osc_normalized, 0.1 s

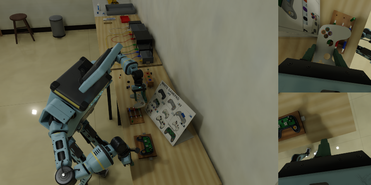R 512 -215 124, 31 17 -93, 49 -87 0, 0. L 322 386 96, 22 -26 -94, -78 -62 -1, 57. Base. Camera 834 -958 1364, -28 72 -64, 93 38 2

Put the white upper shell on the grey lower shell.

[0.000, 0.000, 0.000, 0.000, 0.000, 0.000, 1.00, 0.081, -0.124, 0.002, -0.006, -0.001, -0.005, 0.10, 0.000, 0.000, 0.000]
